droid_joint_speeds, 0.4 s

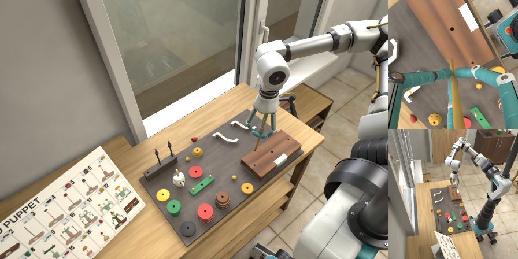R joints 133 63 -124 123 -75 82 122, 388 -228 181, 1 0 -100, -37 93 0, 3, tips 0 -8 199, 7 4 200, -7 3 199. Torso joints 312. Base. Camera 67 329 950, 51 -40 -76, -68 -73 -7

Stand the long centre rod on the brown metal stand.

[-0.09, 0.28, 0.13, 0.09, -0.11, 0.16, -0.07, 1.00, 0.000, -0.005, 0.002, 0.006, 0.002, 0.004, -0.008, 0.006, 0.004, 0.000, 0.000, 0.000, 0.000]
